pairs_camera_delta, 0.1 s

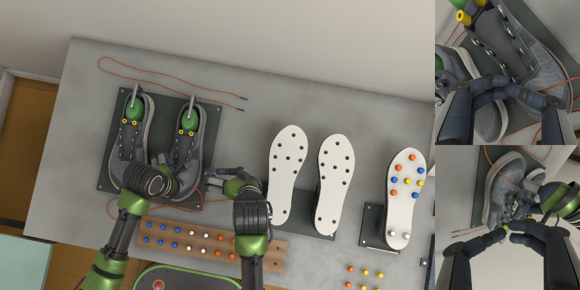R -10 69 1285, -62 -33 71, -78 25 -57, 3, tips 0 -11 129, 12 10 130, -12 10 131. L -136 55 1382, 0 -36 93, 56 77 30, 0, tips 0 4 128, 12 -5 131, -12 -4 130. Base. Camera 1452, -1 -13 -99

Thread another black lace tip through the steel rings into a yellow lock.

R: position x=+0 y=+0 z=+0 grip=-1 thumb thumb_x=+0 thumb_y=+0 thumb_z=+0 index index_x=+0 index_y=+0 index_z=+0 middle middle_x=+0 middle_y=+0 middle_z=+0 | L: position x=+4 y=+0 z=+0 rotation rx=+0.0 ry=+2.0 rz=+5.8 thumb thumb_x=+0 thumb_y=-2 thumb_z=-1 index index_x=+0 index_y=+2 index_z=-2 middle middle_x=+0 middle_y=+2 middle_z=-1 | base forward=+0 left=+0 turn_left=+0.0
